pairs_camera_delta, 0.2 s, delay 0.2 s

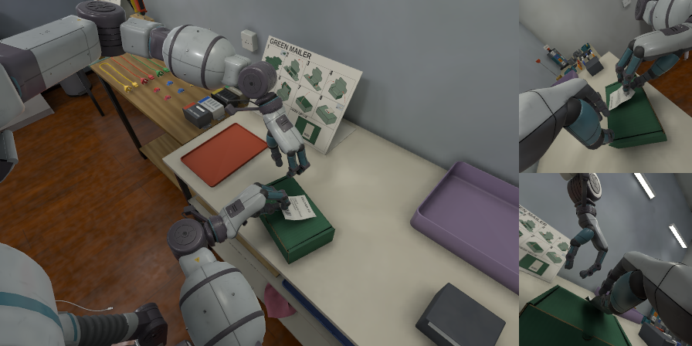R 49 81 776, 72 12 68, 52 -75 -42, 0, tips 21 49 152, 30 65 154, 5 65 153. L 75 -19 841, 8 65 76, -66 -53 52, 30, tips 22 -33 153, 30 -83 155, 6 -83 155. Base. Camera 778, -7 -65 -75

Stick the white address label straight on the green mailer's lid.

R: position x=-7 y=+24 z=+19 rotation rx=-0.1 ry=-0.7 rz=-1.0 thumb thumb_x=+1 thumb_y=+4 thumb_z=-1 index index_x=+0 index_y=-2 index_z=-1 middle middle_x=+0 middle_y=-1 middle_z=+0 | L: position x=+0 y=+0 z=+0 grip=+1 thumb thumb_x=+0 thumb_y=+0 thumb_z=+0 index index_x=+0 index_y=+0 index_z=+0 middle middle_x=+0 middle_y=+0 middle_z=+0 | base forward=+0 left=+0 turn_left=+0.0
